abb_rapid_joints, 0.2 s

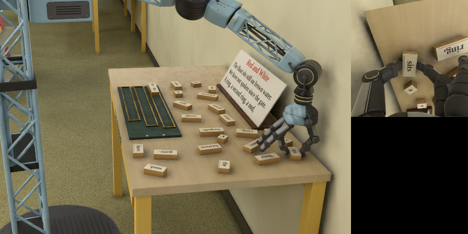R joints 21 99 -46 33 54 61 154, 796 -480 29, -4 1 -100, -93 37 4, 31, tips 0 -29 176, 30 120 161, 0 26 178, -30 119 161. Torso joints 784. Base. Camera -131 -1734 754, 33 87 -38, 94 -35 2
MoveAbsJ [20.7,98.9,-45.8,33.3,53.6,61.5,154.4], vmax, fine, tool0;
g_MoveTo 31.2;
Set_thumb [0.0,-28.8,175.8];
Set_index [30.3,119.9,160.8];
Set_middle [0.0,25.7,177.9];
Set_ring [-30.3,119.3,161.3];
Set_torso [784.3];
Set_base [0.0,0.0,0.0];

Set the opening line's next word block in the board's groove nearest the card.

MoveAbsJ [20.5,98.4,-45.7,34.0,53.6,61.4,154.2], vmax, fine, tool0;
g_MoveTo 16.2;
Set_thumb [0.0,-20.6,173.3];
Set_index [30.3,111.9,166.7];
Set_middle [0.0,11.7,173.9];
Set_ring [-30.3,111.3,167.3];
